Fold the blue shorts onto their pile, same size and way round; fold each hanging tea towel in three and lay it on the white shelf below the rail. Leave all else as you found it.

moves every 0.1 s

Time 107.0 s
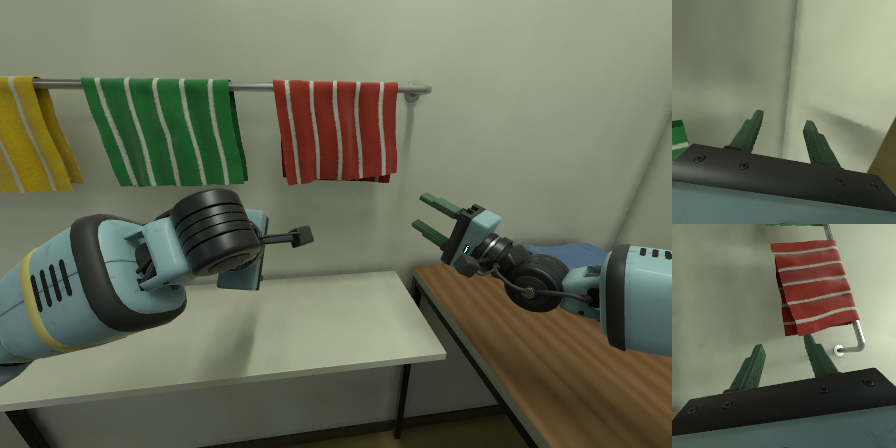C522 R536543378439474574505405470054e613536276 L461559362492558581494581442056e399556291 E500522

R497499503504502501500 L506496506511496499497
R496499504504502501500 L505496506511496499500
R495500504504501502500 L504497506511496499500
R496500504504501502500 L504497506511496499500
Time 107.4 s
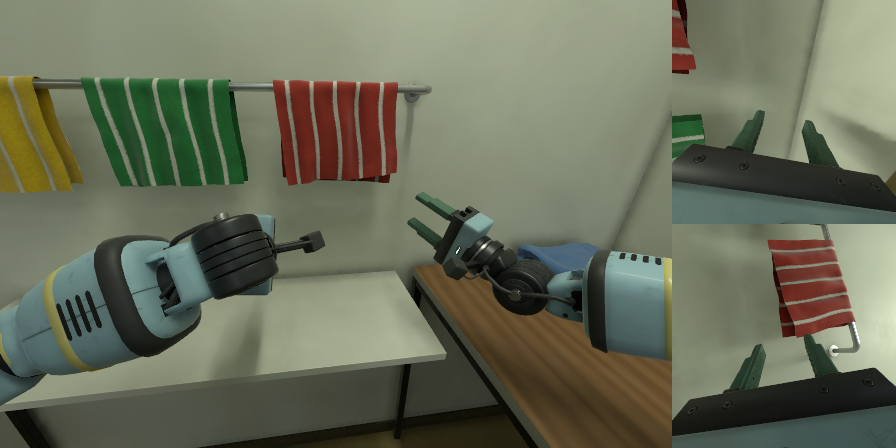C522 R535543379441469574505407465054e611538279 L463557364488546588498589454053e401558292 E500522

R496500504504502501500 L505497506511497499500
R496500503504502501500 L505496506511497498500
R496500503504502502497 L505496506511497498500e503503501
R496500504505502502500 L505496506511498499500e504502501
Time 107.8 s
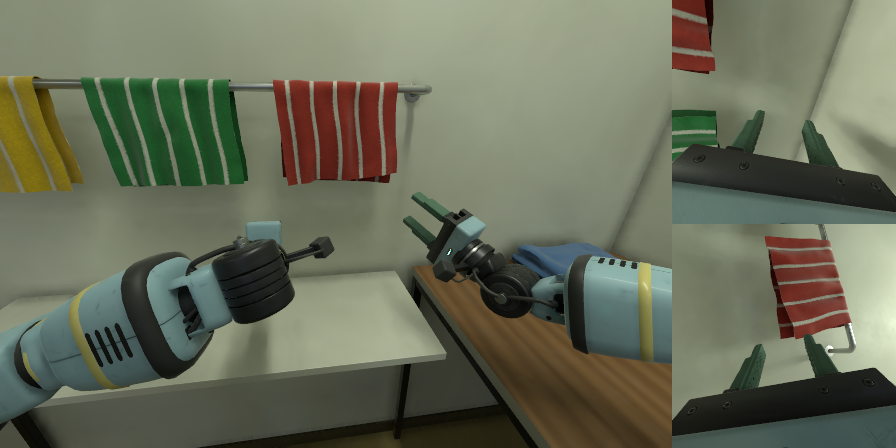C522 R533543381444462573507409458052e608540281 L465555367484529594503596471053e403560293 E500522

R496499504505502501500 L505496507511498499497e504504501
R496499504504502501500 L505497507512499499500
R496501503504502502500 L505497506512499499500
R496500503505502502500 L505496506512499499500
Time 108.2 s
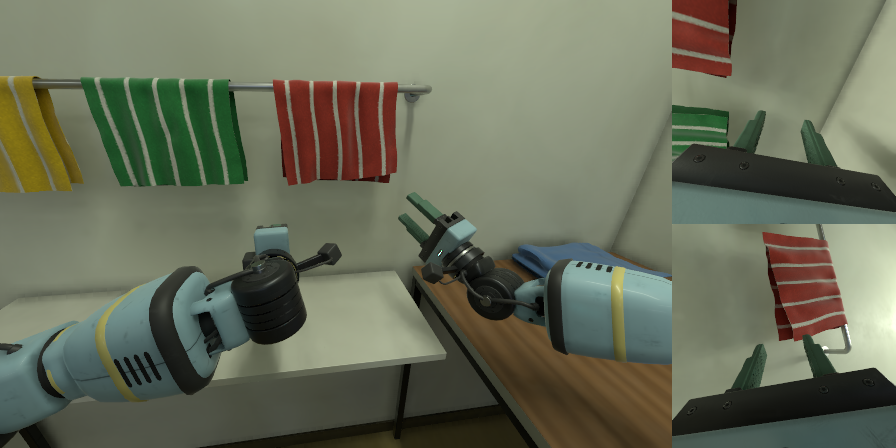C522 R531543382447456572508413452051e604543284 L467554370482512598505599489050e405562293 E500522

R496499504504502501500 L505497506511500499500
R496500504504501501500 L505497506511500499500
R496500503504501501500 L505497506512500500500
R496500503504502502500e490502506 L505497506512500500500
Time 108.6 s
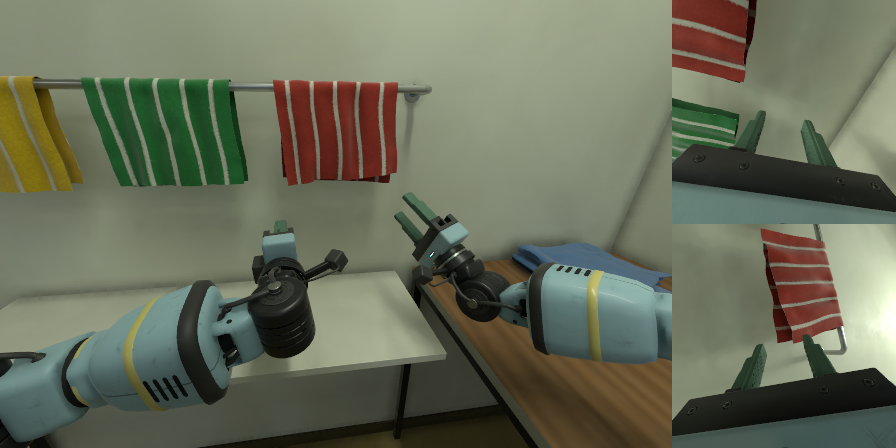C522 R530542384449451570508416447051e601545286 L469552372481497598506600504050e408565293 E500522

R496500504504502502497 L504496506511501500500
R496500503504502501500 L505496506511502501500
R497500503504502501500 L505496506511502501497e504501501
R497499503504501501500 L505497506511502502500e504501501
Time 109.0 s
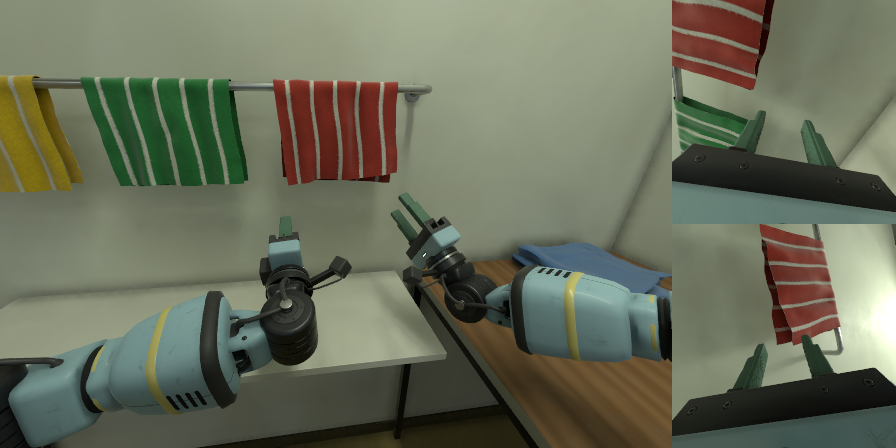C522 R528542385452445569508419441048e597547289 L471551375483480597506598521050e410567293 E500522

R496499503504501501500 L504497506511502502500e504502501
R496500503503502501500 L504498505511502502500
R496500503503502502500 L504497505510502502500
R498500503503501502500 L504497505510502503500
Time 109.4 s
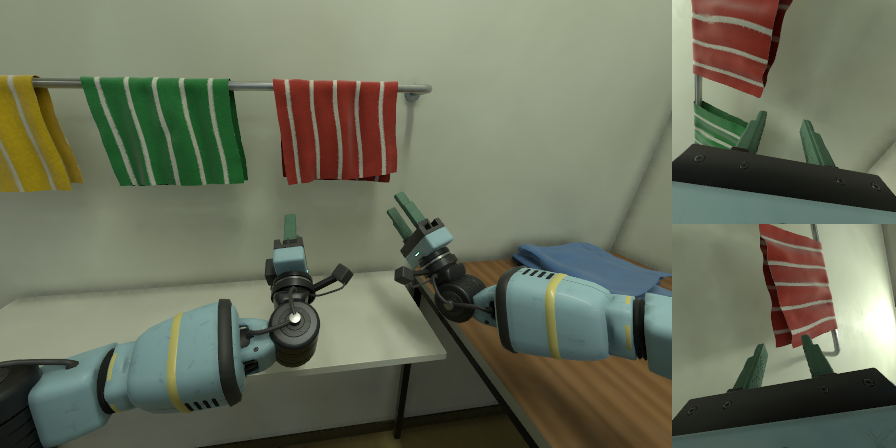C522 R526542387455440566508423436048e593549291 L473549378487462592503592539047e411568294 E500522

R498500502503501501500 L504497505510503504500
R498500502503501501500 L504498505509503504500
R497500502503501501497 L504497505509503504497
R497500502 L504498505509503504500
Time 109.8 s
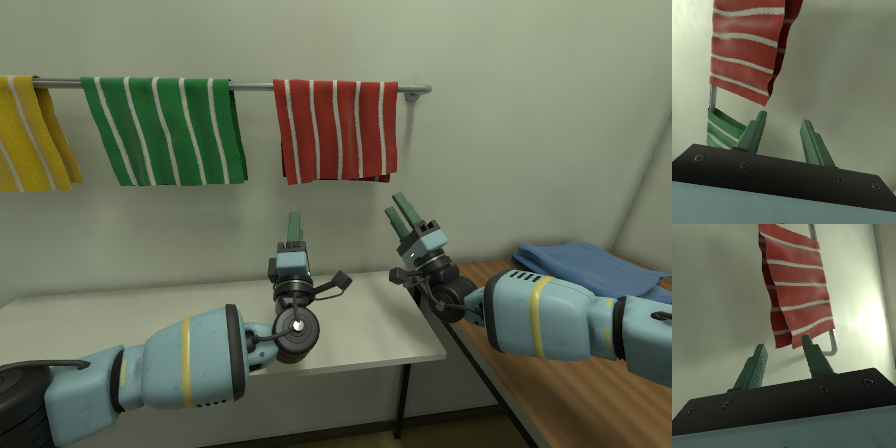C522 R525542388457436564508427433047e590551292 L475548380494449586500586552045e413569294 E500522

R498500501502501500500 L503497505509503505500
R499500501502501501500 L503497504508503505500
R499500501502501501500 L503498504507502505500
R499500501 L503498504507502505500
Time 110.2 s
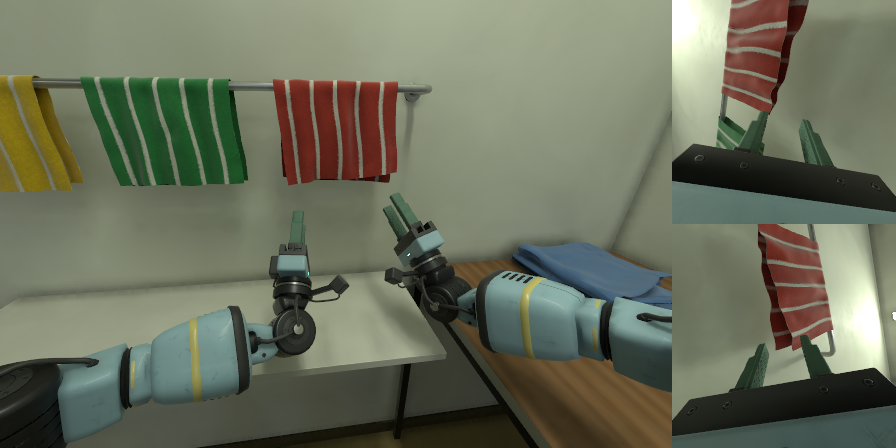C522 R524542388458435563508428431045e587552293 L477547382500439579497579561044e415569294 E500522

R499500501 L503498504507503506500
R499500501501500500500 L503498503506502506500
L502499503505502505500
L501499502
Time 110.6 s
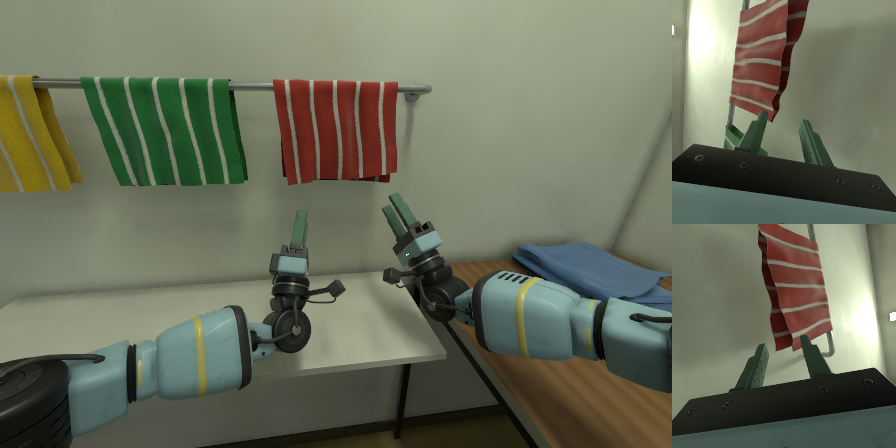C522 R524542389458433562508429430045e586553293 L478546383509431572492572569044e416568295 E500522

L500499500501500501500e501496501
hold
R500500500
hold
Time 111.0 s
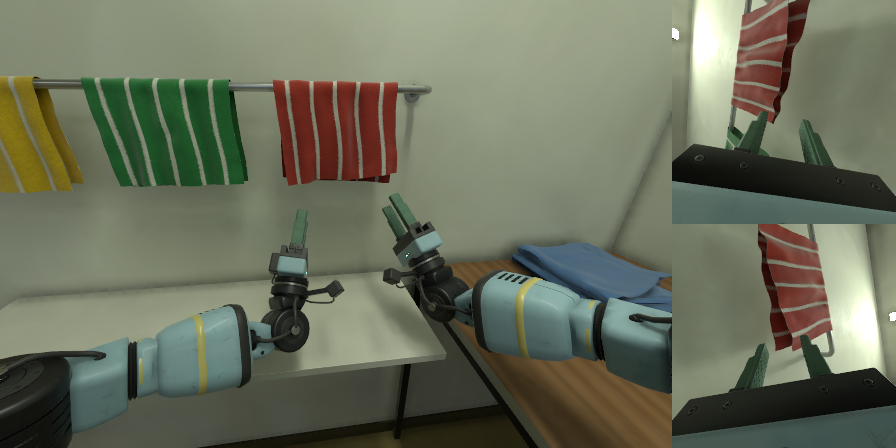C522 R524542389458433562508429430045e586553293 L478546384510431571492571570044e416567295 E500522

hold
R500498501 L500498502
R500495501 L499495503
R499492502 L498491504
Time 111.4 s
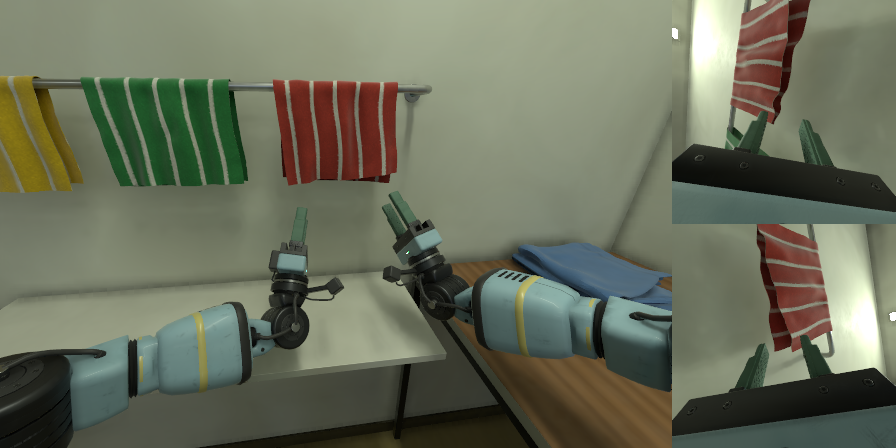C522 R524541389458433562508429430045e586552293 L478545384510431571492571570044e416566295 E500522

R499490503 L498488506
R499487504 L498484507
R500485504 L498482507
R499485505 L498481508
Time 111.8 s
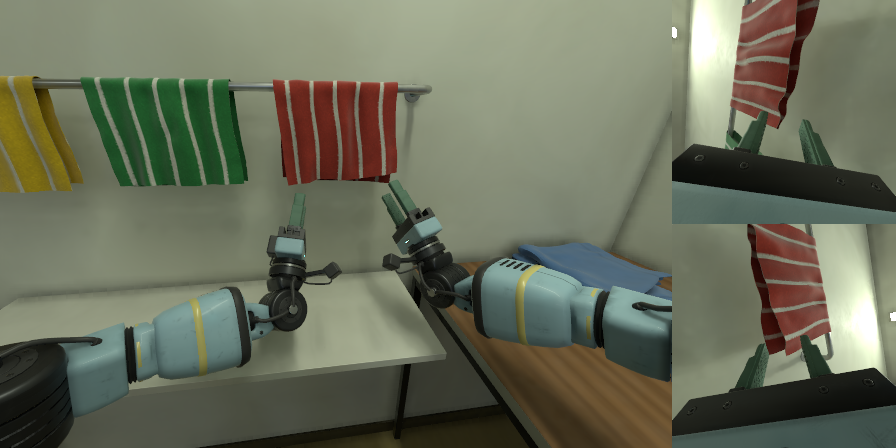C522 R523535391458434562508429430045e586550293 L477537387510431571492571570044e416563296 E500522

R499485505 L497481508
R499485505 L498482507
R499486505 L499484507
R499488505 L499485506e503489502
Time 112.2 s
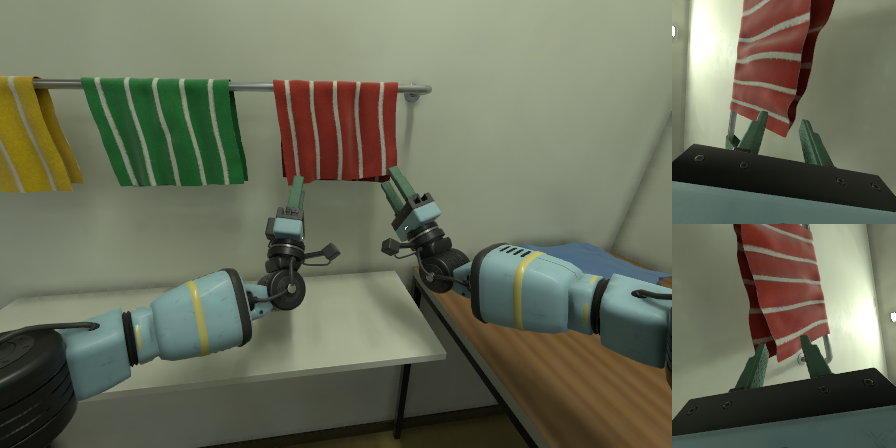C522 R523529393458433562508429430045e584547294 L476530391510431571492571570044e417560296 E500522

R500488505 L499485505
R500489505 L500487503
R499490505 L499489503
R499491505 L499491504
